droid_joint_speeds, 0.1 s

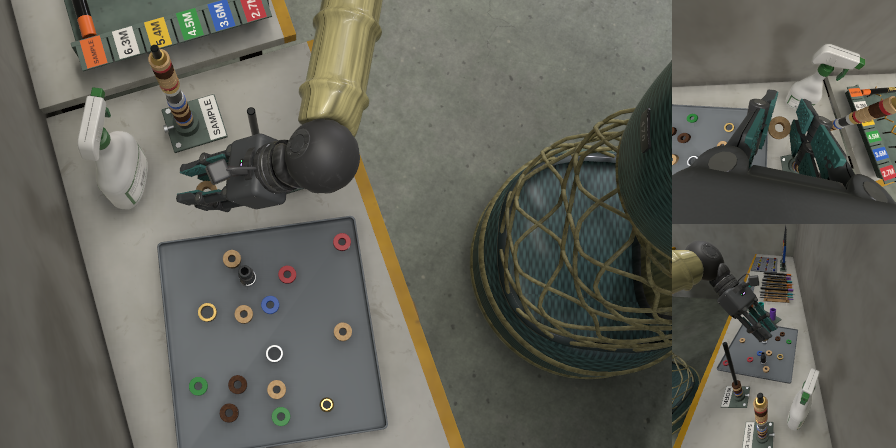R joints 98 16 90 100 53 86 86, 822 145 287, 71 1 -70, 0 -100 -1, 28. Torso joints 540. Camera 642 452 1371, -1 -24 -97, -100 -8 2

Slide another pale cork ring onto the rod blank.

[0.17, 0.31, 0.12, 0.33, 0.21, 0.13, -0.05, 1.00, 0.000]
